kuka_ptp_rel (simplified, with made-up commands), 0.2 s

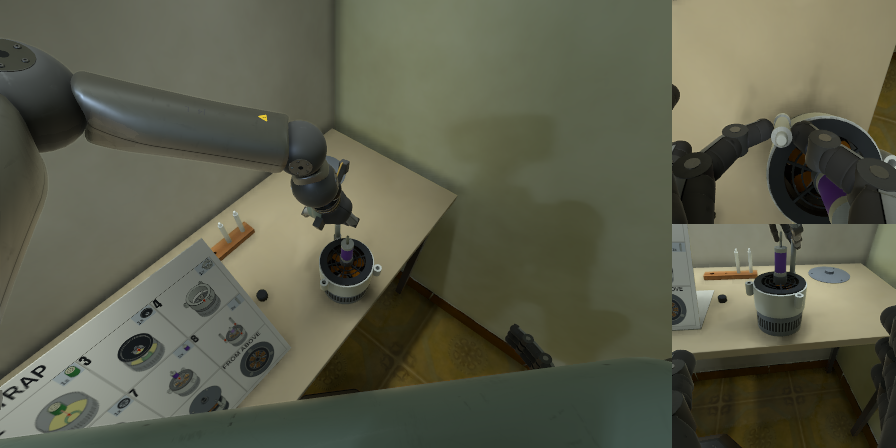R joints -65 -4 53 129 -72 33 86, 180 -278 227, 80 55 -23, 58 -81 10, 126, tips 0 -75 145, 23 74 147, 0 74 147, -23 74 147. L joints 98 9 -115 101 -53 -18 -125, 537 -61 205, 35 -21 -91, -56 -83 -3, 11, tips 0 14 144, 23 -78 145, 0 -15 146, -23 -77 145. Torso joints 897. Base. Camera 124 -9 775, 57 -6 -82, -11 -99 0

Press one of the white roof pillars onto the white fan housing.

L: PTP_REL {A1 0.07, A2 -0.11, A3 0.10, A4 -0.12, A5 -0.10, A6 0.13, A7 0.04}
L: GRIP(11.5)
L: SET_thumb({thumb_x 0.0, thumb_y 2.6, thumb_z 0.5})
L: SET_index({index_x 0.0, index_y -1.0, index_z -0.9})
L: SET_middle({middle_x 0.0, middle_y -2.0, middle_z 0.1})
L: SET_ring({ring_x 0.0, ring_y -1.5, ring_z -0.5})
